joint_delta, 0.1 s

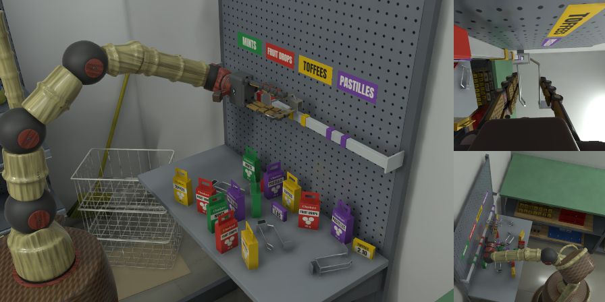R joints -40 7 39 70 -91 86 26, 691 195 369, 69 -72 -1, 1 -1 100, 47. Torso joints 22. Base. Camera 604 -994 924, -4 86 -51, 100 3 -4

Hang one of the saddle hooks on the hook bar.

R500503499498499503499490 B500500500
